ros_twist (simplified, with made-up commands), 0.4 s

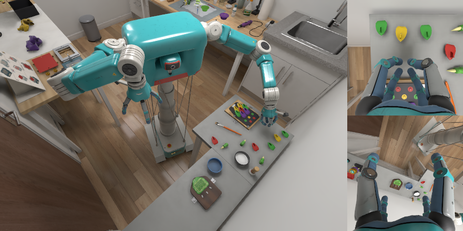R 410 -233 438, 0 0 -100, 0 100 0, 126, tips 0 -73 123, 72 0 123, 0 72 123, -72 0 123. L 540 471 81, 40 13 -91, 84 -45 30, 19, tips 0 16 123, 16 0 123, 0 -17 123, -16 0 123. Base. Camera 816 -267 965, -51 21 -83, 37 93 1

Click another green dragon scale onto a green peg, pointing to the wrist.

right_twist: {linear: {x: -0.003, y: 0.000, z: 0.001}, angular: {x: 0.00, y: 0.00, z: 0.00}}
right_gripper: {position: 0.126}
right_thumb: {thumb_x: 0.000, thumb_y: 0.000, thumb_z: 0.000}
right_index: {index_x: 0.000, index_y: 0.000, index_z: 0.000}
right_middle: {middle_x: 0.000, middle_y: 0.000, middle_z: 0.000}
right_ring: {ring_x: 0.000, ring_y: 0.000, ring_z: 0.000}
left_twist: {linear: {x: -0.002, y: 0.000, z: 0.001}, angular: {x: 0.00, y: 0.00, z: 0.00}}
left_gripper: {position: 0.019}
left_thumb: {thumb_x: 0.000, thumb_y: 0.000, thumb_z: 0.000}
left_index: {index_x: 0.000, index_y: 0.000, index_z: 0.000}
left_middle: {middle_x: 0.000, middle_y: 0.000, middle_z: 0.000}
left_ring: {ring_x: 0.000, ring_y: 0.000, ring_z: 0.000}
cmd_vel: {linear: {x: 0.071, y: 0.003}, angular: {z: 0.078}}
